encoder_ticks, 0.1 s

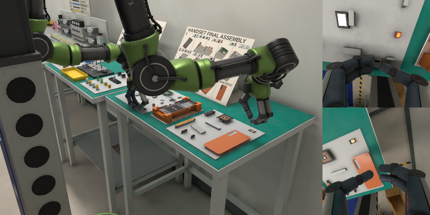R joints 26 7 92 40 -103 87, 484 -337 93, 0 0 -100, -26 -97 0, 10, tips 0 -14 129, 12 13 131, -12 13 131. L joints -3 -17 100 41 -81 90, 348 133 2, 0 -1 -100, 5 -100 1, 12, tips 0 15 129, 12 -14 131, -12 -14 131. Torso joints 735. Base. Camera -229 -817 527, 54 73 -43, 80 -60 -2
2340,2124,3091,2508,874,3038,10,0,-14,129,12,13,131,-12,13,131,2010,1858,3186,2512,1128,3076,12,0,15,129,12,-14,131,-12,-14,131,735,0,0,2048

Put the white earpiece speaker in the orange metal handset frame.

2340,2124,3091,2508,874,3038,10,0,-14,129,12,13,131,-12,13,131,2009,1858,3186,2512,1128,3076,3,0,10,129,12,-9,131,-12,-9,131,735,0,0,2048
